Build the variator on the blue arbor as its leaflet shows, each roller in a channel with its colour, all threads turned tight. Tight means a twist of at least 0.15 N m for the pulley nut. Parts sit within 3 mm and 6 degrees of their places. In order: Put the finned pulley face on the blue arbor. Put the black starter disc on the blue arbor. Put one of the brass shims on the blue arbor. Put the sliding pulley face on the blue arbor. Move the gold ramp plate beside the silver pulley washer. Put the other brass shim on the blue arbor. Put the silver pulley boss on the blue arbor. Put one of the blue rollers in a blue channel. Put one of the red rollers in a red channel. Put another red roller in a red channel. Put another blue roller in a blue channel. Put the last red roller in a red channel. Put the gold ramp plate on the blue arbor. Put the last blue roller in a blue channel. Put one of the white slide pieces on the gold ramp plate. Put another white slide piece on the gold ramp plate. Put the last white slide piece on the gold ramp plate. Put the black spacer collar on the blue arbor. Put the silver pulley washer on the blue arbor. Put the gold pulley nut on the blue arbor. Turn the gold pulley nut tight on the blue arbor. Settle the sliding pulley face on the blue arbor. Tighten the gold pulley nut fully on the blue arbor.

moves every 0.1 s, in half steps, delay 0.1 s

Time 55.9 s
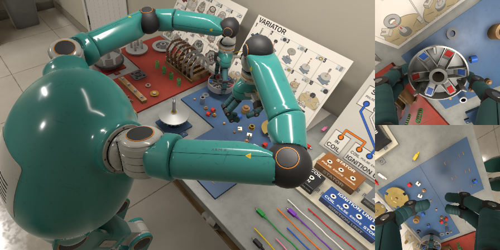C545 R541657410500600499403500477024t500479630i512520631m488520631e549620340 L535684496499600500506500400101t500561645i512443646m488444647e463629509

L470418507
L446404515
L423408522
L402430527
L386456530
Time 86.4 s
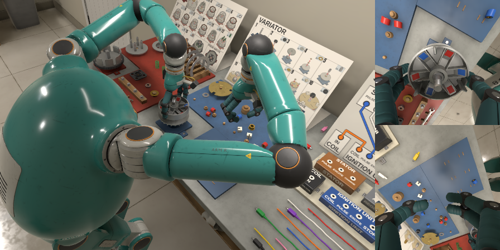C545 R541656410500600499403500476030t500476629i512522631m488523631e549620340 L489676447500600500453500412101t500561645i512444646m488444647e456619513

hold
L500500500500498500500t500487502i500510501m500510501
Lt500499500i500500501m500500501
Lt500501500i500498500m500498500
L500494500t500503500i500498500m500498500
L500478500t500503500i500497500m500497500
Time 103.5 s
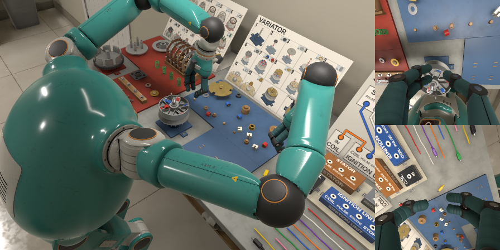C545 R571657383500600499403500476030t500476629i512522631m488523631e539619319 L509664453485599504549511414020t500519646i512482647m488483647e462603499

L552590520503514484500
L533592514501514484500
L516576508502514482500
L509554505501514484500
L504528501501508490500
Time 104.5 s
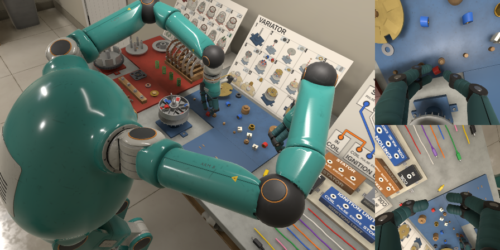C545 R571657383500600499403500476030t500476629i512522631m488523631e539619319 L523688459505600508536506407020t500519646i512482647m488482647e465616502

L501518503
L501522503500502500500
L501520503498502499500
L502516501
L500510500
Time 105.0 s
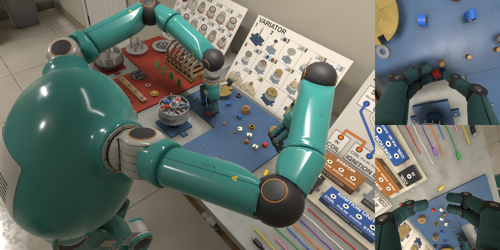C545 R571657383500600499403500476030t500476629i512522631m488523631e539619319 L523692459505600507535505406020t500519646i512482647m488482647e466618503

L500504500
hold
hold
Lt500494500i500506500m500505500
hold
Lt500494500i500506500m500505500
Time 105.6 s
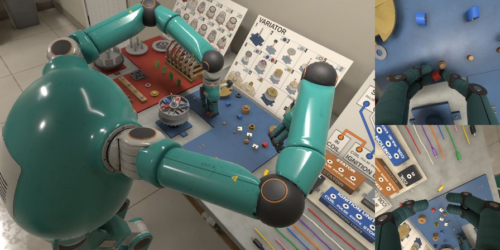C545 R571657383500600499403500476030t500476629i512522631m488523631e539619319 L523693459505600507534505406015t500516646i512484647m488484647e466619503

Lt500494500i500506500m500505500
Lt500499500i500506500m500501500
Li500506499
Lt500498499m500502499
Lt500494498m500505499
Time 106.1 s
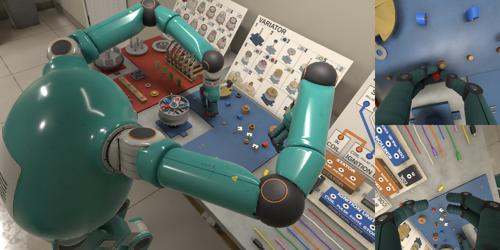C545 R571657383500600499403500476030t500476629i512522631m488523631e539619319 L523693459505600507534505406007t500513646i512492647m488486647e466619503

Lt500492497i500502499m500506498
hold
Lm500507498
L500496500t500495498
L500486500
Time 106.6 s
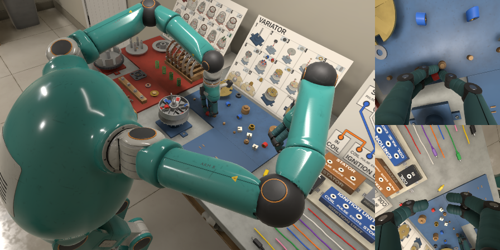C545 R571657383500600499403500476030t500476629i512522631m488523631e539619319 L523693459505600507534505406003t500511645i512495646m488486647e466619503

L500472500503498499500
L491450497505492498500e491460495
L477426494508488496500e484442492
L458412492508484494500
L441410488508482494500
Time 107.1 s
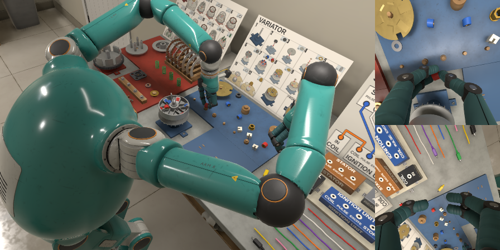C545 R571657383500600499403500476030t500476629i512522631m488523631e539618319 L520680458507599512541508409003t500511645i512495646m488486648e463611502

L425414485510482497500
L408432483510484497500
L407460483510484497500
L414494485510482497500e472460497
L438522489510482497500
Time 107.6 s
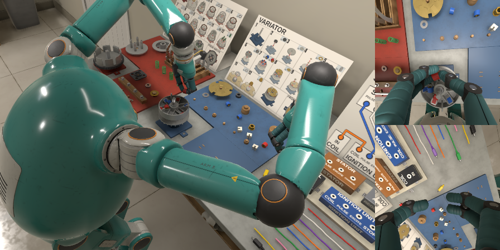C545 R571657383500600499403500476030t500476629i512522631m488523631e539619319 L498663454510597521555512417003t500511645i512495646m488486648e453595503

L473540493508482496500t500496499m500508497
L495536496505486498500
L500518500504494499500
L500504500
hold
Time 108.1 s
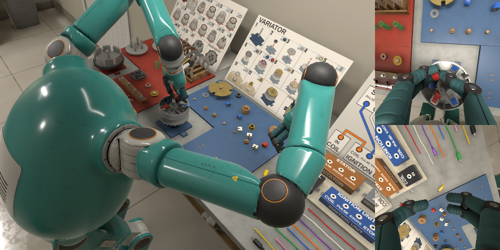C545 R571657383500600499403500476030t500476629i512522631m488523631e539619319 L492670453510595528564515425004t500511646i512495646m488486647e454593500

hold
L503506499498496499500
L503512499499494497500
L503514499499494497500
L501512498
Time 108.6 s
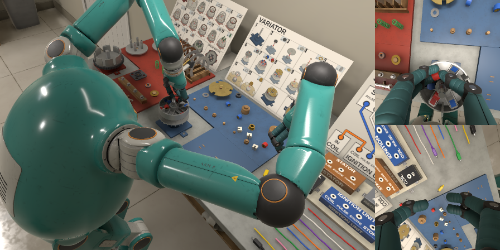C545 R571657383500600499403500476030t500476629i512522631m488523631e539619319 L492671453510596528567514427004t500511646i512495646m488486647e454593500

hold
hold
hold
Ri500501500
Rt500494506i500506506m500505505
Rt500480515i500522515m500521514
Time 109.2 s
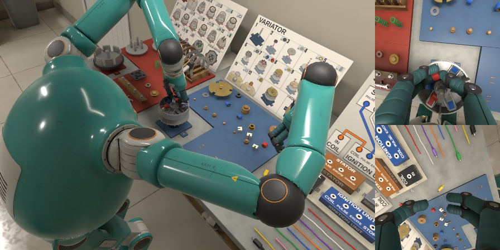C545 R571657383500600499403500476030t500476629i512522631m488523631e539619319 L492672453510596528567514427004t500511646i512495646m488486647e455594500

Rt500461517i500540516m500539516
Rt500461511i500544510m500544510
Rt500469502i500530502
Rt500483498i500515498m500515498
hold
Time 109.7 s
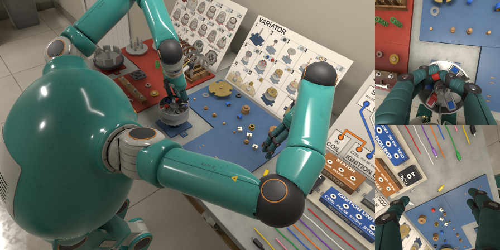C545 R571657383500600499403500476120t500433647i512570648m488570648e539619319 L492672453510596528567514427004t500511646i512495646m488486647e455594500

Ri500502499
R499500502t500504500i500496500m500496500 Lt500497499m500506498
R497502516502502501500t500512500i500488500m500488500 Lt500499500m500502500
R492504535502504501500i500488500m500488500 L502500501500498500500t500501500i500499500m500499500
R484508558500504500500t500510499i500489499m500489499 Lt500502500i500497500m500498500
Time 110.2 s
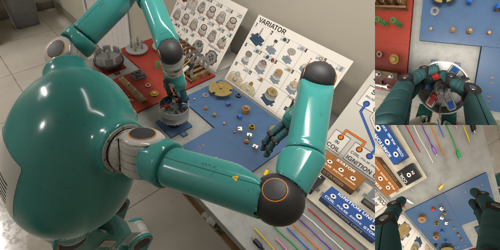C545 R570657385500600500403500477116t500433646i512566647m488565647e539619320 L493672453510596528567514427004t500511646i512495646m488486648e455594500

R480514578500504500500t500507500i500489500m500489500 L499498502t500504499i500496500m500497499
R475518591500506500500t500506500i500489500m500488500 L499480502500502500500t500505500i500495500m500495500
R473520596500506500500t500505500i500488500m500488500 L499458502t500508500i500490501m500492500
R474520599500506500500t500506500i500489500m500488500 L496434511496500501500t500505500m500495500
R474520599t500507500i500488500m500488500 L488422530492498504500m500500499
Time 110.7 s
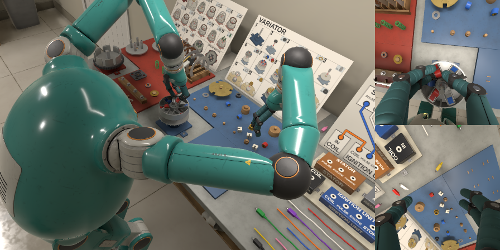C545 R564661407500600499402500482088t500444646i512549647m488548647e548623336 L492666453510596527567514427018t500518646i512487646m488480647e453592500

R472522598500504500500t500508500i500488500m500488500 L471444566490496505500i500497500m500503499e423492558
R472526598500506500500t500509500i500488500m500488500 L458476598488494504500e402512581
R474536595502506501500t500509500i500488500m500488500 L450492614486494504500i500499500e390530587
R475544591502506501500t500510500i500488500m500488500 L449496616486494504500m500501500e385538577
R478558583t500509500i500488500m500488500 L450498614488496504500e384538559
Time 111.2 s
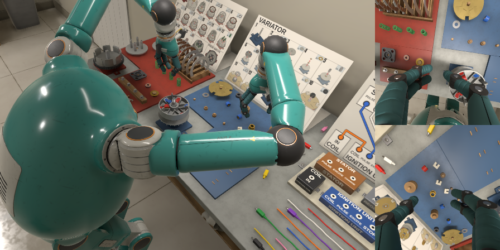C545 R558669434500600499401500487059t500456646i512532647m488531647e553628360 L483656476506598517570508429021t500520646i512483646m488482646e431593517

R480562578500504500500t500511500i500488500m500489500 L453498613488496504500e389538544
R482564570501506498500t500512500i500495500m500495500 L454496609488494504500e398534531
R483560562503506499500t500513500i500495500m500496500 L457498599488494504500
R488548547502504501500t500513500 L468502576488496504500
R491534531500504500500t500502499i500497499m500497499 L479502550490496505500
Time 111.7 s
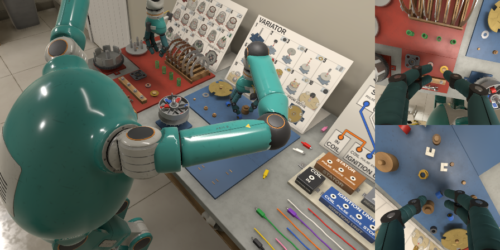C545 R553685453500600499400500491030t500473646i512520647m488520647e552636378 L470656504502600504573502432020t500520646i512482646m488482646e402603529

R497518516t500504498i500495499m500495499 L489502526494496504500
Rt500503499i500499500m500499500
Rt500507499i500497500m500498500 L500500500500500500500
R500498500t500508499i500496499m500497499
Rt500501501i500501500m500501500
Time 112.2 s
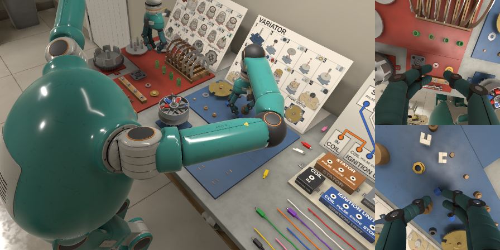C545 R552688456500600499400500493019t500480645i512516646m488516646e551638382 L468656508500600500574500433020t500520646i512482646m488482646e397606530

Rt500499501
Rm500503501
R500506500
R498514499
R498522499
R500524500
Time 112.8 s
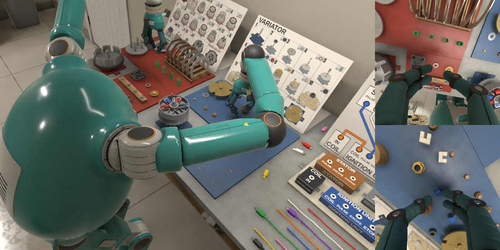C545 R552690456500600499400500493020t500481645i512517646m488518647e551639382 L468656508500600500574500433020t500520646i512482646m488482646e397606530

R501520498
R501514498
R500508500
hold
R500502500
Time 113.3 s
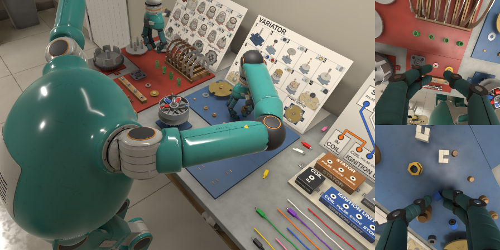C545 R552694456500600499400500493020t500481645i512517646m488518647e552641382 L468656508500600500574500433020t500520646i512482646m488482646e398606530

hold
hold
Rt500505500i500496500m500495500
hold
Rt500505500i500496500m500495500
Rt500505500i500496500m500495500
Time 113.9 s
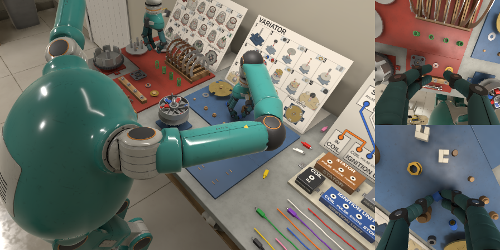C545 R552694456500600499400500493012t500485645i512514646m488514647e552641382 L468656508500600500574500433020t500520646i512482646m488482646e398606530

Rt500505500i500496500m500495500
Rt500499500i500501500m500495500
Rt500499500m500495500
Rm500495500
Rt500505499i500496499m500499499
